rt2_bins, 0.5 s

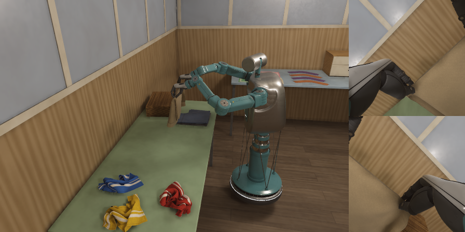R 701 24 337, 40 0 -91, 91 0 40, 2, tips 16 34 125, 21 50 126, 4 50 126. L 701 242 336, 40 0 -92, -92 0 -40, 0, tips 15 -33 125, 22 -49 125, 2 -49 124. Base. Camera 291 2035 1040, 20 -88 -43, -98 -21 -3

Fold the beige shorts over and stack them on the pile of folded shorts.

0 132 69 127 128 107 128 255 128 128 128 128 128 128 128 128 128 132 69 127 128 106 128 255 128 128 128 128 128 128 128 128 128 128 128 128
